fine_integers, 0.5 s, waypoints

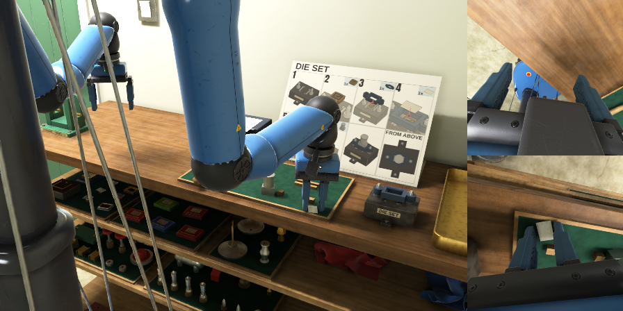R 406 -347 26, 0 0 -100, -20 98 0, 27. L 550 271 160, 0 0 -100, 42 -91 0, 94. Base. Camera -491 -455 549, 86 29 -41, 32 -95 0
40590,-34741,2609,3191,-31220,-69,2666,54975,27058,15988,-30658,-6716,61,9400,0,0,0

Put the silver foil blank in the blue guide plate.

40541,-34501,2013,3190,-31243,-47,2666,54977,27064,15985,-30658,-6716,63,9400,7,4,3
